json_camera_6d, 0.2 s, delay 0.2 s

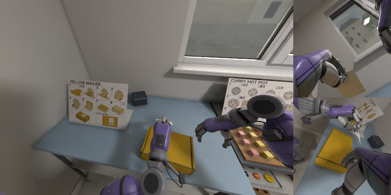R 275 187 413, 16 87 47, -87 -11 48, 73, tips 15 3 124, 21 91 126, 4 91 125, -12 92 122. L 84 121 451, 18 -15 97, -9 98 17, 0, tips 15 -43 123, 23 -54 125, 6 -55 124, -10 -43 56. Base. Camera 1342, 0 -80 -60
{"right": {"position": [0.275, 0.187, 0.413], "rotation": [-0.467, 0.488, -0.738, -0.870, -0.106, 0.481], "gripper": 0.073, "thumb": [0.015, 0.003, 0.124], "index": [0.021, 0.091, 0.126], "middle": [0.004, 0.091, 0.125], "ring": [-0.012, 0.092, 0.122]}, "left": {"position": [0.084, 0.121, 0.451], "rotation": [0.979, 0.118, -0.167, -0.089, 0.981, 0.172], "gripper": 0.000, "thumb": [0.015, -0.043, 0.123], "index": [0.023, -0.054, 0.125], "middle": [0.006, -0.055, 0.124], "ring": [-0.010, -0.043, 0.056]}, "base": [0.000, 0.000, 0.000]}

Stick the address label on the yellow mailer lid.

{"right": {"position": [0.275, 0.187, 0.413], "rotation": [-0.467, 0.488, -0.737, -0.870, -0.106, 0.482], "gripper": 0.073, "thumb": [0.015, 0.003, 0.124], "index": [0.021, 0.090, 0.125], "middle": [0.004, 0.091, 0.125], "ring": [-0.013, 0.091, 0.122]}, "left": {"position": [0.110, 0.169, 0.404], "rotation": [0.959, 0.162, -0.231, -0.116, 0.973, 0.200], "gripper": 0.000, "thumb": [0.015, -0.053, 0.119], "index": [0.022, -0.049, 0.123], "middle": [0.006, -0.051, 0.122], "ring": [-0.010, -0.043, 0.056]}, "base": [0.000, 0.000, 0.000]}
